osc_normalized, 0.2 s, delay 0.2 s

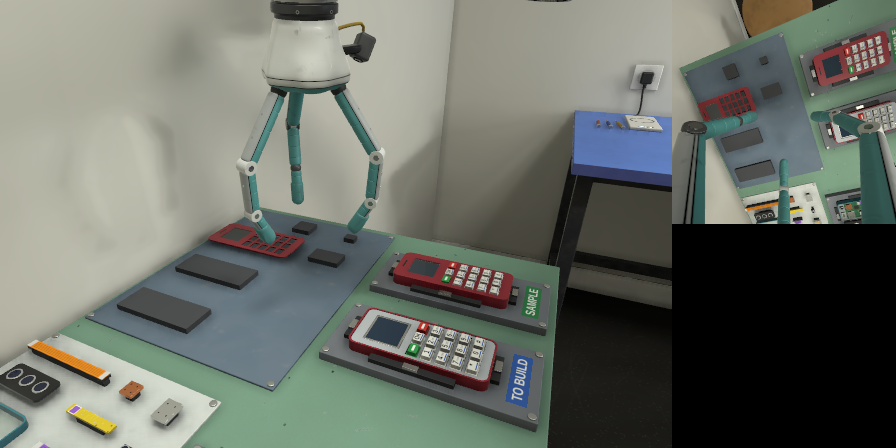R 492 141 899, 8 -3 -100, -91 40 -9, 92, tips 0 -52 200, 46 26 199, -46 26 199. Base. Camera 117 402 1105, 70 -57 -43, -63 -78 -1

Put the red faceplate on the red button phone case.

[0.216, -0.009, -0.150, 0.022, 0.041, -0.331, -0.06, 0.000, 0.000, 0.000, 0.000, 0.000, 0.000, 0.000, 0.000, 0.000, 0.000, 0.000, 0.000]
